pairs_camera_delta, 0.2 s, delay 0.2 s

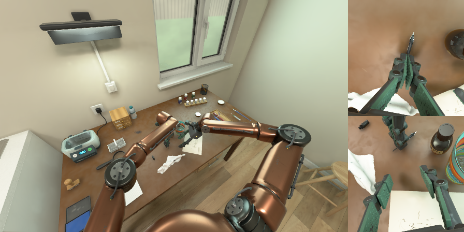R 51 185 846, -57 60 56, -4 -71 71, 60. L -53 214 871, 2 74 67, 86 -36 37, 0. Camera 1532, 0 -71 -70

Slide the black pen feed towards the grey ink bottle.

R: position x=+0 y=+0 z=+0 | L: position x=+0 y=-2 z=-1 rotation rx=+0.0 ry=+0.0 rz=-0.1 grip=-1
